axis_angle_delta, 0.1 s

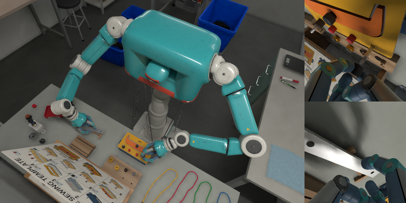R 431 -230 887, -16 42 -89, -26 85 45, 0, tips 0 24 85, 20 0 123, 0 30 123, -21 0 123. L 421 119 932, 60 -59 -54, -37 39 -84, 0, tips 0 -23 85, 11 0 123, 0 -15 123, -12 0 124. Base. Camera 680 231 1855, -51 -22 -83, -49 87 8

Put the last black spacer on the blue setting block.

right position: 0.0 0.0 0.0; thumb: 0.0 0.0 0.0; index: 0.0 0.0 0.0; middle: 0.0 -0.1 0.0; ring: 0.0 0.0 0.0
left position: 0.0 -0.1 0.0; rotation: 0.59 0.81 -0.01 2.1; thumb: 0.0 0.0 -0.1; index: -1.6 0.0 -0.9; middle: 0.0 0.0 0.0; ring: 1.5 0.0 -0.8
base: 0.0 0.0 0.0
